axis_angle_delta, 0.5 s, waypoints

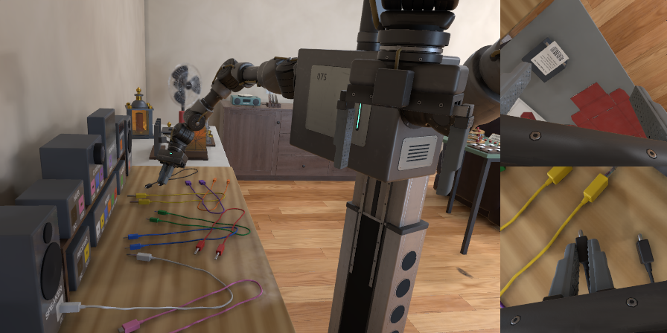R 360 -650 44, 52 40 -75, 61 -79 1, 12. L 414 396 414, -1 0 -100, -34 94 0, 110. Base. Camera 768 669 534, -49 -82 -29, -86 50 6

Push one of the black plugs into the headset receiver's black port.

right position: 2.7 15.7 12.4; rotation: -0.59 0.73 0.36 12.2; gripper: 0.0
left position: -0.1 0.1 0.0; rotation: -0.93 -0.36 0.05 0.1
